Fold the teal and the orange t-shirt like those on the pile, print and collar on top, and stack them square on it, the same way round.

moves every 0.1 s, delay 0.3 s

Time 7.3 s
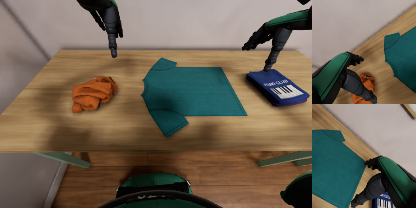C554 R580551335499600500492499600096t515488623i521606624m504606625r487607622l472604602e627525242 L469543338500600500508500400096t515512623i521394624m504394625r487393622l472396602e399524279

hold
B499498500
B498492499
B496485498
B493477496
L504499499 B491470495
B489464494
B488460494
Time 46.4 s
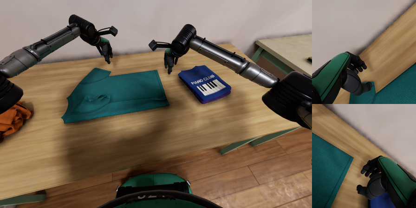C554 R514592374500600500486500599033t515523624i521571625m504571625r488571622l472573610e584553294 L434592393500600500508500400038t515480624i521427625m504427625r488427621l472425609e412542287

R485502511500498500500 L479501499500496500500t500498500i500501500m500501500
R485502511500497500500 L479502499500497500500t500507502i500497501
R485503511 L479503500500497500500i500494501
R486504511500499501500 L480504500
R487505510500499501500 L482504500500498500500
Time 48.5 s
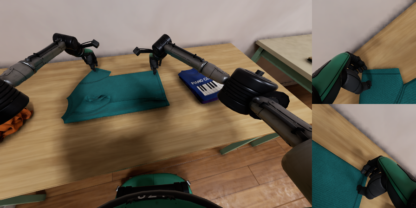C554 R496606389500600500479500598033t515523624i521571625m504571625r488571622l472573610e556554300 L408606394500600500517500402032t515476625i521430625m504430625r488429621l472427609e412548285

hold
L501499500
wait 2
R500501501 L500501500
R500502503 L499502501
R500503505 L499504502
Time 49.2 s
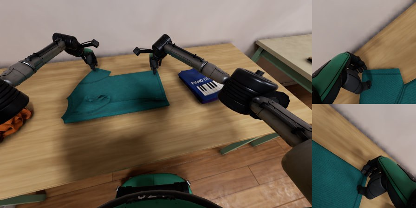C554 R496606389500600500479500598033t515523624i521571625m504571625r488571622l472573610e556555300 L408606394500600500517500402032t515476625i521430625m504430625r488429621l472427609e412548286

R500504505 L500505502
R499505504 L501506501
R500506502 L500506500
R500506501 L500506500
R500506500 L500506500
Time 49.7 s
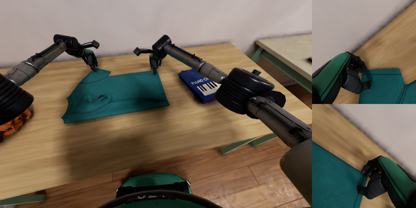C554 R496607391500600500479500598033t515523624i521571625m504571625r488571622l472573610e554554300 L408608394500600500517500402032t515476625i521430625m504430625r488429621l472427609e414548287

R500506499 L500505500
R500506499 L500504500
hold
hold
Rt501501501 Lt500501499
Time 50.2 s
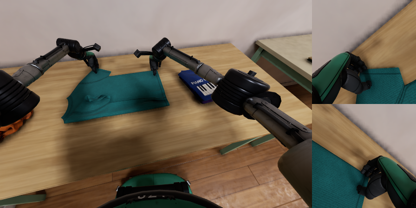C554 R495610392500600501479499598033t515523624i521570625m504571625r488571622l472573610e552555300 L408611395500600500517500402032t515476625i521430625m504430625r488429621l472427609e416549288

R501506499t501506500i500497500m500499500r500495500l500495500 Lt500495499i500502500m500502500r500502500l500503500
R501504497t502520495i499490498m500495499 L500501498t500494500i500504501m500504501r500504500l500505500
R502502494t504536486i499481494m501490497r500494500l500494500 L501501495t500496500i500504500r500504500l500505500
R502502494t505540480i499477492m501487496r500496500l500496500 L500501495t500497500i500505500m500505500r500504500l500505500
R501500496t504527485m500489497r500496500l500496500 L500501495t500496500i500506500m500505500r500504500l500505500
R501499496t504521489i500483494r500496500l500496500 L500501495m500505500r500504500l500505500
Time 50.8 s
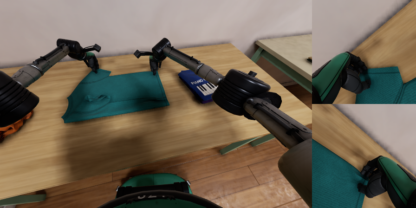C554 R496610391500600500479500598017t515534622i521564624m504568624r488567622l472569610e553555300 L408611394500600500517500402025t515472624i521432626m504432625r488432621l472430609e416549287

R501500496i500481493m500492498r500496500l500496500 L500501496i500506500m500505500r500504500l500505500e493497497
R501500497t504521488i499479492m501491497r500496500l500496500 L501501497t500497500i500506500m500505500r500504500l500505500
R500501497t503522487i498478491m501490497r500495500l500496500e504498501 L500500497t500497500i500506499m500504500r500504500l500506500
R500501498i497478491m500490497l500496500 Lt500496500i500506499m500505500r500504500l500506500
Rt503523486i497477491m500489496r500497500 L500501499t500496500i500506500m500505500r500505500l500506500
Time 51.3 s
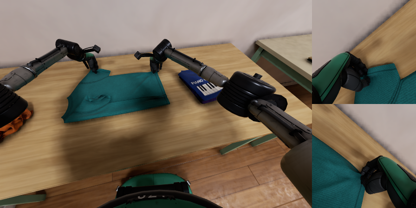C554 R496610389500600500479500598000t518549617i523561624m504560623r488561622l472562610e557557299 L409611392500600500517500402013t515467624i521440626m504440625r488438621l472438609e410550284

R500501499t504523486m500489496r500497500l500497500 Lt499496500m500504500r500505500l501506500
Rt507523486i503476490 Lt500496500i500505500m500505500r500505500l501506500
R501501500t507524486i504475489m502488495r500498500l501497500 Lt500495500i500506498m500505500r500505500l501505500
Rt507525485r500498500 Lt500494499m500505500r500505500
Ri502474489 L500501500t500494500m500505500r500505500
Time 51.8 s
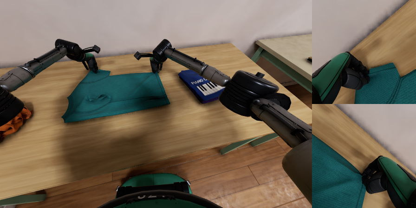C554 R496610388500600500479500598000t513550617i516560625m503558625r488555622l472557610e558556299 L409611391500600500517500402002t515463625i521447626m504446625r488445621l472447610e409549284

Rt505525484m500487494r500498500l500498499 Lt502480493i499511496m501504498r500505500
Rm500487494 Lt504464482i498520491m501508495
Ri499473488 Lt507453470i496528485m501512492
Rt505526483m502488494r500499500 Lt507455471
Rr500499500l500499500
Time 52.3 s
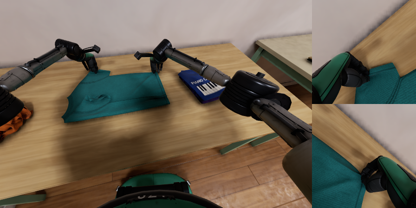C554 R496610388500600500479500598000t516551618i520559626m503557625r488552622l473554609e558556299 L409611391500600500517500402000t515461626i521448626m504451626r487452622l473451609e409549284

Rt504527483i497473487
Rm500488494r500499500
hold
Rt504527482r500499500
Rt504527482i496472487m502489494r500499500l500499500
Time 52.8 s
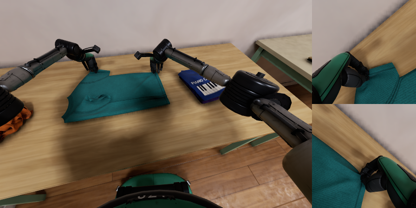C554 R496609388500600500479500598000t517551619i523559626m505556625r488551622l472552609e558556299 L409611391500600500517500402000t515459625i522448626m506450625r487453622l473451609e409549284

Rr500499500
hold
Rt503528482r500499500
Rm500489494
R500501499 L500497499
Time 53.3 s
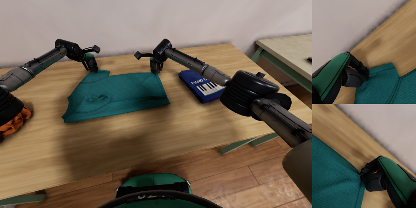C554 R496609388500600501479500598000t518552619i523559626m504553625r488549622l472551609e558556300 L409611391500600500517500402000t515459625i522448626m507450625r487453622l473451609e409549284

R500498499501500500500t503528481i496471486 L501490497501499501500
R500495498503500501500l500499500 L500483495503499501500
R500493497504500501500i496470486 L501481493503500500500
R501493497504500501500m502493497 L502481491503500500500
R501494497503500501500 L503481491503500501500
R501494497503500501500 L502481489503500501500
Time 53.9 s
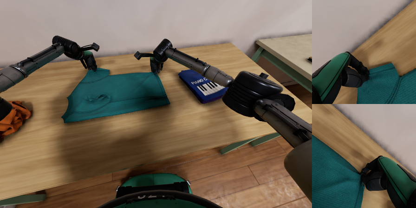C554 R497608387499600503479497598000t517552619i522560627m502549622r488549622l472551609e560556299 L409606389499600503518503402000t515459625i522448626m507450625r487453622l473451609e404548281

R501494496504500501500m502493496r500499500 L502480488503500500500
R501493495505500501500i496470486 L503480486504500500500
R502493494505500501500 L504481484504500501500
R501494494504500501500 L504482482503500501500
R502495494504500501500 L504482481503500500500
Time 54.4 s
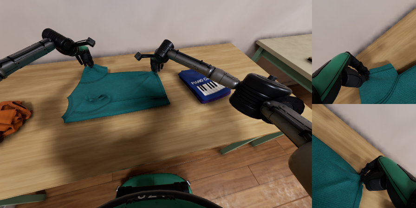C554 R497605385498599510479490597000t518552620i523559627m504549623r488548622l472550609e566557298 L410596384498600509518509402000t515459625i522448626m507450625r487453622l473451609e395545274

R502495494505500501500 L504483480504499500500
R502495493505500501500 L505485478504499501500
R502495492505500501500 L505487477504500501500e486493480
R502496492505500501500 L505490476504500501500e486493479
R502497492505500501500 L505492475504500501500
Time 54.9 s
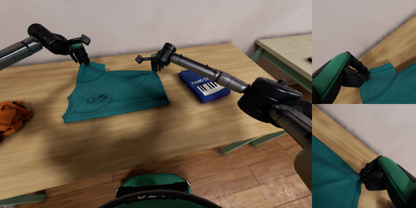C554 R498602383496598518479481596000t518552620i523559627m504549624r488548622l472550609e572559296 L412587375497599516519516403000t515459625i522448626m507450625r487453622l473451609e386543264

R502499491505500501500 L506495474504500501500
R502497492506500501500 L506496475504500500500
R501498492506500501500 L506499474504500500500
R502500491505500501500 L506502474504500501500
R502501491505500501500 L505504475504500501500
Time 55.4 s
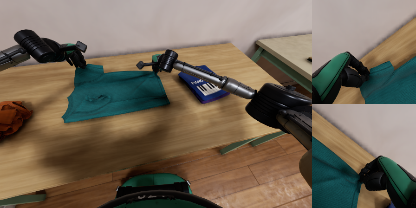C554 R499600378494596528480471594000t518552620i523559627m504549624r488548622l472550609e578561293 L416582361494597525519526405000t515459625i522448626m507450625r487453622l473451609e379541253

R502502492505500501500e509503495 L505507476504500501500
R502503493505500501500e508503495 L505510477504499501500
R502503493505500501500e507505494 L505512478504499501500
R502504493505500501500e506506493 L505513479504500501500
R502504493505500501500 L504515480504500500500
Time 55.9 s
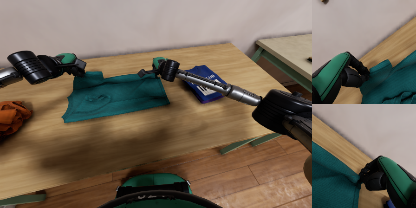C554 R500600374492592538480461590000t518554619i523559627m504549623r488548622l472550609e582563290 L419584348493594533519534408000t515459624i522448626m507450625r487453622l473451609e375539242

R501504494505500501500 L504516482504500500500
R501505494504500501500 L504518483503500501500
R501505495504500501500 L503518485503500501500
R501505495504500501500 L503518487503500501500
R501505496504500501500 L503518488503500501500
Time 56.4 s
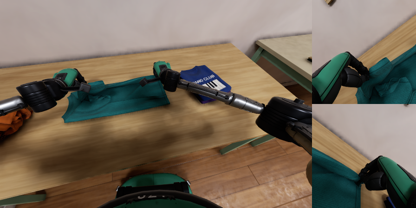C554 R500603371490588546481453586000t518554619i523558627m504549623r488548622l472550609e586566287 L421592338492591540519541411000t515459624i523448626m507450625r487453622l473451609e373539235

R501505496504500501500 L502517490503499500500
R501505497504500501500 L502517491503499500500
R501505497504500501500 L501516493503500501500
R501505498503500500500 L501515494503500501500
R500503499502500500500 L501512496
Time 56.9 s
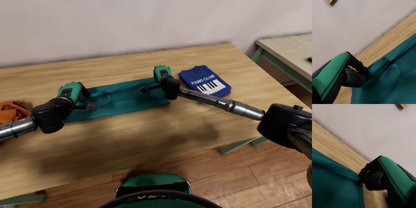C554 R501605369488584552482446582000t518554619i523558627m504549623r488548622l472550609e587570284 L422601331490589546519547414000t515459624i523448626m507450625r487453622l473451609e373541232

R500502499 L501506498501500500500
hold
hold
hold
hold
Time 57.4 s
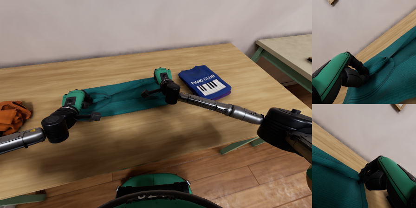C554 R501607368488582556482443580000t518554619i524558627m504550623r488548622l472550609e587572282 L423607329489587549518550415000t515459624i523448626m507450625r487453622l473451609e373544232

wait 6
R500499500497500499500 L499499500498500500500
R500498499493500499500 L499499500495500499500
R500498498489500498500 L500499501492500498500
R501498497487501497500 L500499501490500498500
R501498497486500497500e498486511 L500499501489500498500
R501498497486500497500 L500499500490500498500
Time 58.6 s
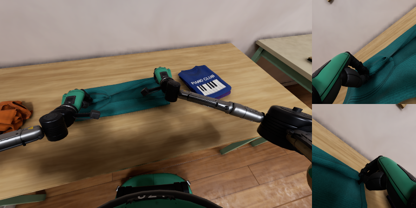C554 R501607368489586550482449584000t518554619i524558627m504550623r488548622l472550609e587571283 L423607329491589544519545413000t515459624i523448626m507450625r487453622l473451609e373543232

R501498498488500497500 L500499501491500498500
R500498498490500498500 L500499501493500499500
R500499498 L500499500496500499500
hold
hold
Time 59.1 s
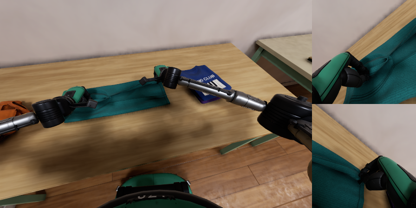C554 R502606366494596528480471593000t518554619i524558627m504550624r488548622l472550609e586565288 L423607329494596527521528406000t515459624i523448626m507450625r487453622l473451609e373542234

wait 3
R500500500499500500500t502522485i496473487m500494496r500502500l500501501 L500500500499500500500t506460476i496525487m498512493r500498500l499499500
R500499500498500500500t500504497i497487494m500503499r499509501l499508502 L501499500498500500500t502479489i498510495m498501497r499491501l498492501
R500499500497500499500t498479505i499506499m500515502r500516501l499516501 L501499500498500499500t500506499i499490500m498487500r499479502l498481501
R500499500497500499500t498468506i500511498m501518502r500520501l500518500 L500500499498500499500t499518500i499483499m497482500r499479500l500479500
R500500499497500500500t498463507i499512499m501521503r501514499l501511499 L500500499497500500500t500521501i498481499m497483500r501485499
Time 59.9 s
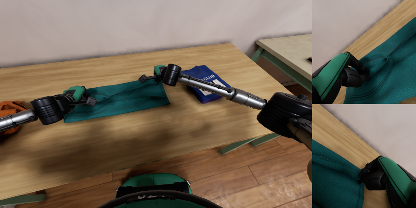C554 R502606365494597525479474594000t518554619i523558627m504550623r488548622l472551609e585564288 L423607329495597525521525406000t515459624i522448626m507450625r488453622l473451609e373542234

R500499499498500500500t498478503i499508500m500512501r500508499l501507499 L500499499497500500500t500516501i499487499m498489500
R501499498498500499500t499494500m500504500r500503499l501505499 L501499498497500499500t500505500i500496500m499496500l501497499
R501499498497500499500t500502500 L500499498497500499500
R500499498497500499500l500502500 L500499497
R501499497497500500500m500499500 L501499496498500500500i500501500
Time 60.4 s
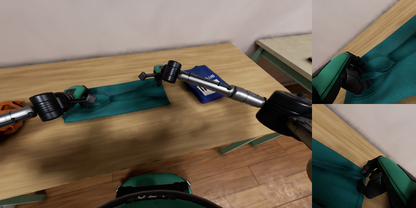C554 R502606365495598520479479596035t515521625i522571625m504571625r488569622l472569609e585563289 L423607328496598520521521404032t515477624i521429625m504430625r487430622l472429610e373542235

R501499494497500500500 L502499494497501500500
R502499492 L503498492497501499500
R503499490498500499500 L503498489497501499500
R503499489497500499500 L502498487497501500500
R502498488497500500500 L502498488497501500500
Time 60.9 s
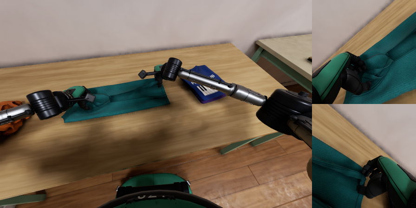C554 R502606363496599515479485597033t515523625i521571626m504571625r487571622l472573609e585562290 L424606326496599516521516403033t515477624i521429625m504429625r488429622l473427609e373541234

R502498488497500500500e505496499 L502498490498501499500
R502498490497500499500 L501498492498502499500
R502497492 L500497495497502500500
R500496493498500499500 L498495498497502500500
R499493494497499499500 L496492499498503500500
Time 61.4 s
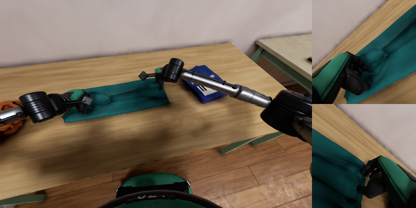C554 R504606357497599510479489597032t515523625i521571626m504570625r487571622l472573609e587562289 L425606320498599511519511402033t515477624i521429625m504429625r488429622l473427609e373539231

R497488494 L494489499498504499500
R496485494498499500500 L493485499498505499500
R495482494497498500500 L491482499498505500500
R495480494 L490481498498505500500
R495479495498498499500 L489479499498506500500
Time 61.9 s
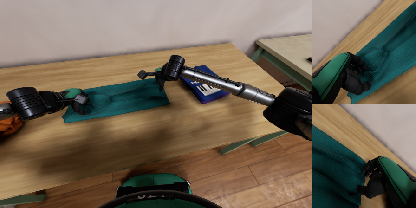C554 R504603353499600506478493597032t515523625i521571626m504570625r487571622l472573609e588560289 L424602318499600506514506401033t515477624i521429625m504429625r488429622l473427609e372536228

R494478495498498500500 L489478500498506500500
R493478496498498500500 L489478500498506500500
R493478496e495489507 L489478500499507500500
R493478497499498500500 L489478500499506500500
R494480497498498499500 L490480501499505500500
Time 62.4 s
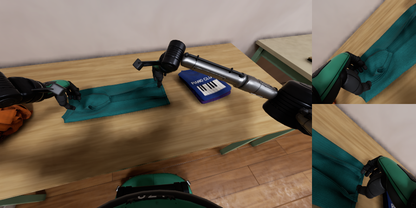C554 R501592350499600503475497597032t515523625i521571626m504570625r487571622l472573609e586557291 L418592318500600503504503400033t515477624i521429625m504429625r488429622l473427609e372531222

R497488499 L494488500499504500500
R499496500 L497496500
hold
hold
hold
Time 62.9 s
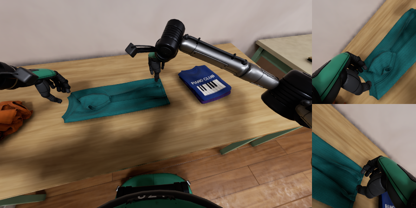C554 R498582348500600500472500596032t515523625i521571626m504570625r487571622l472573609e584552295 L413582318500600501493501400033t515477624i521429625m504429625r488429622l473427609e372528218

hold
hold
L501501500
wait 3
B500502500
B498510500
B496520500
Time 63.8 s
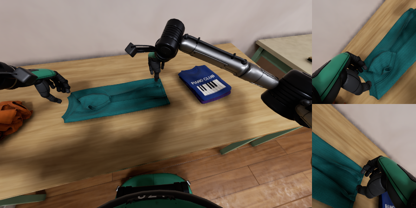C554 R498582348500600500472500596032t515523625i521571626m504570625r487571622l472573609e584552295 L413582318500600500493500400033t515477624i521429625m504429625r488429622l473427609e372528218

B494530499
B493538499
B491543499
B491546500
B491547499
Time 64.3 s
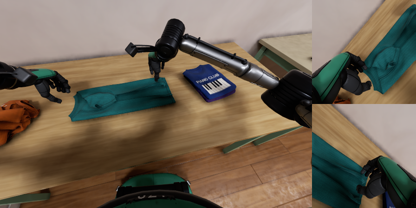C554 R498582348500600500472500596032t515523625i521571626m504570625r487571622l472573609e585552295 L413582318499600500493500400033t515477624i521429625m504429625r488429622l473427609e373528219

B491545499
B492541499
B493534500
B495526500
R503500500500500501500 B497516500
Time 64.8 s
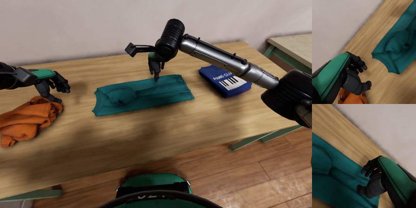C554 R498582348501600500472500596032t515523625i521571626m504570625r487571622l472573609e586552295 L413582318500600500493500400033t515477624i521429625m504429625r488429622l473427609e374528219

hold
R503500501
hold
hold
hold
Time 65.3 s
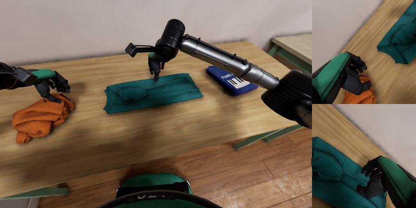C554 R498582348500600500472500596032t515523625i521571626m504570625r487571622l472573609e584552295 L413582318500600500493500400033t515477624i521429625m504429625r488429622l473427609e372528218

hold
hold
hold
hold
hold
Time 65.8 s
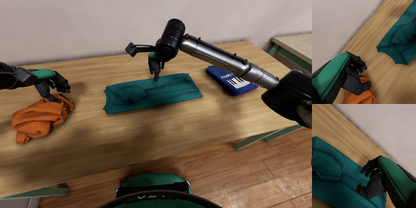C554 R498582348500600500472500596032t515523625i521571626m504570625r487571622l472573609e584552295 L413582318500600500493500400033t515477624i521429625m504429625r488429622l473427609e372528218

R497500497500497500500t500499500i500501500m500501500r500501500l500501500 L501500503500503500500t500501500i500499500m500499500r500499500l500499500
R494500495500493500500 L502500506500506500500
R491500494500491500500r500501500 L503500509500508500500
R490500493500489500500 L503500510500509500500
R489500491500488500500 L504500511500510500500
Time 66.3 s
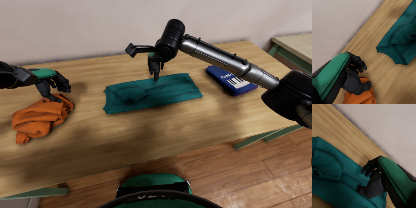C554 R497582347500600500469500595033t515523625i521571626m504571625r487571622l472573609e584552294 L413582319500600500490500401034t515477624i521429625m504429625r488429622l473427609e372529219

R488500491500487500500 L504500512500511500500
R486500491500486501500 L505500513500512500500
R486501490500485501500 L505501513501513500500
R485501489500485500500 L505501514501514500500
R484501489500485500500 L506502514500514500500
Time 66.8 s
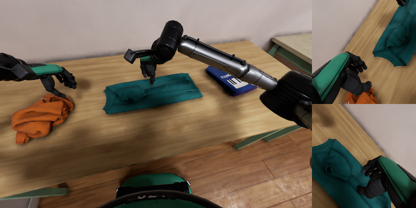C554 R491582343500600500449500586034t515522625i521572626m504571625r487572622l472574609e583553295 L415582325500600500472500404035t515478624i521429625m504428625r488428622l473426609e372531225

R483502489500484500500 L507502515500514500500
R482503489500483500500 L507503515500514500500
R482503490500483500500 L507503515500514499500
R481503490500483501500 L508503515500514500500
R481504490500484501500 L509504515501514500500
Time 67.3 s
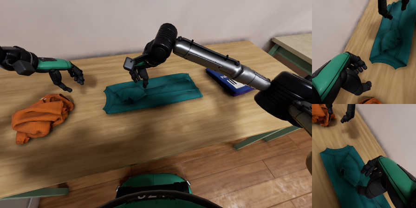C554 R482583337500600500426500567034t515522625i521572626m504571625r487572622l472574609e580554295 L419583333500600500448500415035t515478624i521429625m504428625r488428622l473426609e373536234

R480504490500484500500e487499504 L509504515501514500500
R480504490500484500500e486498505 L508505514500514500500
R480504491500484500500 L508505514500513500500
R480506492499485501500 L509506514500513500500
R481505493500485501500 L510505513500513500500
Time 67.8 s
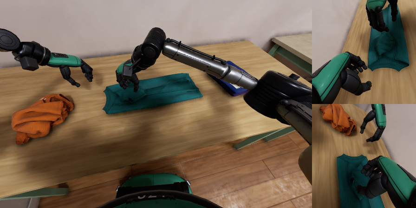C554 R472585332500600500409500541034t515522625i521572626m504571625r487572622l472574609e574555297 L423586341500600500427500432035t515478624i521429625m504428625r488428622l473426609e376541246

R481506493500486500500 L510506512500512500500
R481507493500486500500 L509508511501511500500e511502518
R481509494500487500500 L509510511501510500500e512503517
R482511495500488501500 L509512511500510500500
R483513495500489501500 L509514509500509500500
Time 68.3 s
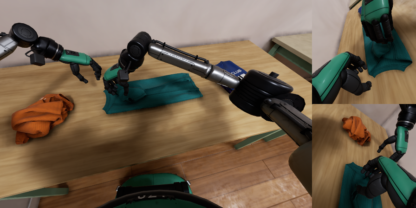C554 R461589327500600500401500514034t515522625i521572626m504571625r487572622l472574609e565555299 L428589348500600500413500451035t515478624i521429625m504428625r488428622l473426609e382545258

R484515495500490500500 L509515508500508500500
R485515495500491500500 L508515508500508500500
R486515496500491500500 L508514508500507500500
R488514497500492500500 L507513507501506500500
R489513497500494501500 L506512506501505500500
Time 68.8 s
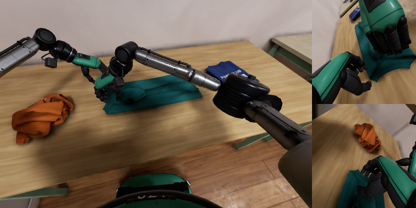C554 R452596325500600500400500493034t515522625i521572626m504571625r487572622l472574609e554557299 L433597354500600500406500467035t515478624i521429625m504428625r488428622l473426609e390548267

R491511497500495501500 L506510504500504500500
R492509497500495500500 L505508503500504500500
L503505502
R498501499
hold
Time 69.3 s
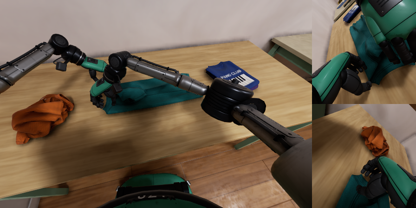C554 R446603323500600499402500480034t515522625i521572626m504571625r487572622l472574609e546560297 L436604357500600500403500477035t515478624i521429625m504428625r488428622l473426609e396551273

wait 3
L500499500
hold
hold
L500499500
hold
hold
R501501500501500499500 L500500499
R501502500501500498500 L501502498501500499500
R500503499501500498500 L501503498501500497500
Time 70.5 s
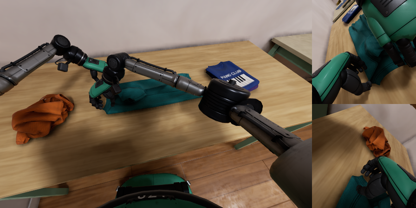C554 R445604323500600500402500478034t515522625i521572626m504571625r487572622l472574609e544560297 L436604357500600500402500478035t515478624i521429625m504428625r488428622l473426609e397552274

R500504498500500497500 L500504497500500497500
R500505498500500497500 L500506497500500497500
R500506499501500497500 L501507498501500497500
R501507499 L500507499
R501507499500500498500 L500507499501500498500
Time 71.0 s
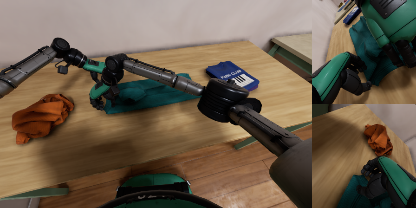C554 R445605323504600501402504478034t515522625i521572626m504571625r487572622l472574609e543560297 L437606356504600501402504478035t515478624i521429625m504428625r488428622l473426609e397553273

R500508499500500498500 L501507500
R499507500 L500507500500500499500
R500506500 L500506500500500499500
R500505499 L500505499
R501504500500500499500 L500503500
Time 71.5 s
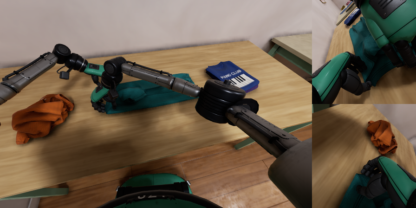C554 R445610322508600501403508478034t515522625i521572626m504571625r487572622l472574609e541560296 L437610356508600502403508478035t515478624i521429625m504428625r488428622l473426609e397555272

hold
R501504500
Rm500502502
Rt500504499i500497500m500500501r500497500l500497500 Lt500498500i500503500m500502500r500503500l500503500
R504503501t500506500i500495500m500497501r500495500l500495500 L503502500t500496500i500505500m500504500r500505500l500505500
R507503501i500495500m500496501r500495500l500495500 L506502501r500505500l500505500
